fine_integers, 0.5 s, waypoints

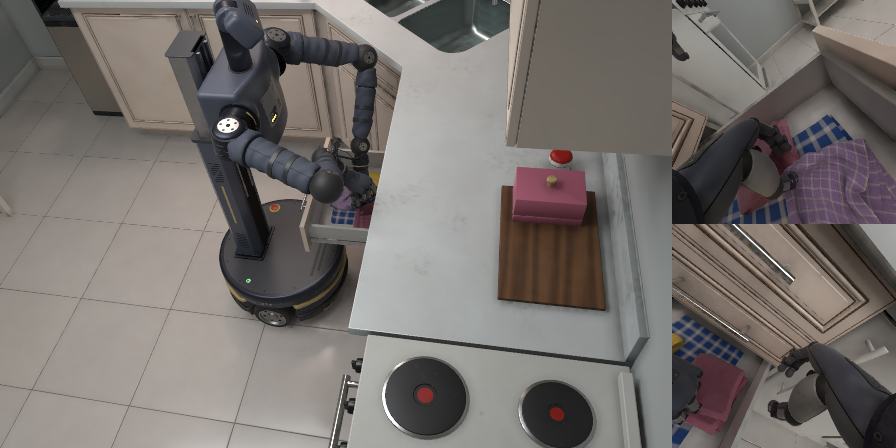R 405 -71 692, 7 0 -100, 100 1 7, 44, tips 15 17 125, 24 76 126, 6 76 125, -10 40 66, -22 40 59. L 342 61 510, 0 0 -100, -10 99 0, 31, tips 15 -23 124, 24 -70 125, 6 -70 125, -10 -40 66, -21 -39 60. Base. Camera 765 -1379 2196, -22 60 -77, 97 21 -11
40486,-7138,69216,21749,21873,756,4386,1529,1730,12476,2378,7650,12575,612,7584,12542,-967,3987,6584,-2159,3955,5942,34239,6102,50960,-1613,31358,1,3135,1523,-2342,12422,2390,-6977,12518,625,-6977,12516,-998,-4043,6572,-2145,-3926,5960,0,0,0

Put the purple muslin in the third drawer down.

40484,-7130,69217,21748,21873,755,4380,1537,1738,12477,2375,7657,12573,609,7591,12538,-970,3979,6583,-2130,3964,5900,33798,6992,53547,-3405,31217,-8,3176,1528,-2338,12423,2392,-6969,12520,626,-7021,12521,-1001,-4048,6589,-2121,-3925,5973,-1,1,3
